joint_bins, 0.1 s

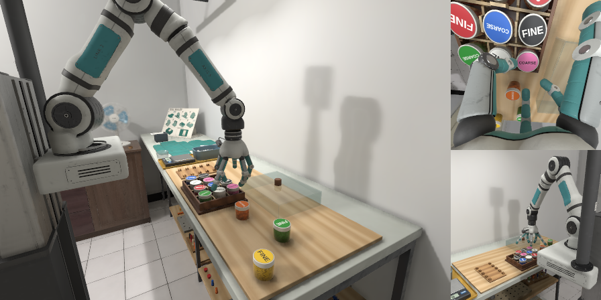R joints 15 27 118 0 35 35, 505 -115 963, 0 0 -100, 65 -76 0, 58, tips 0 -37 146, 109 -35 133, 22 30 146, -22 30 147, -107 -35 135. Torso joints 760. Base. Camera 138 -745 1264, 45 85 -25, 88 -48 -4

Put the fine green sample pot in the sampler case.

136 130 123 128 131 113 95 128 128 128 129 128 127 128 128 128 128 128 128 127 128 127 128 128 128 128
